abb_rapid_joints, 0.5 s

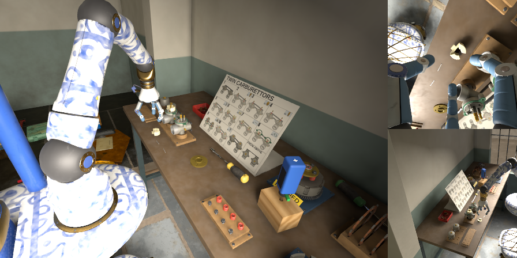R joints -43 31 8 97 -6 50 55, 387 372 948, 4 4 -100, 100 -4 4, 67, tips 0 -42 146, 36 21 147, -36 21 147. Torso joints 536. Base. Camera 114 -470 1410, 44 73 -52, 86 -51 2
MoveAbsJ [-43.1,31.0,7.7,96.7,-5.5,49.6,55.3], vmax, fine, tool0;
g_MoveTo 67.4;
Set_thumb [0.0,-41.9,146.5];
Set_index [36.0,20.7,146.8];
Set_middle [-35.9,21.2,147.0];
Set_torso [536.3];
Set_base [0.0,0.0,0.0];

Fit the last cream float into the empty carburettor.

MoveAbsJ [-43.6,33.7,7.3,97.3,-6.0,46.3,55.9], vmax, fine, tool0;
g_MoveTo 67.3;
Set_thumb [0.0,-42.0,146.4];
Set_index [35.7,21.3,146.4];
Set_middle [-35.7,21.3,146.4];
Set_base [0.0,0.1,0.0];
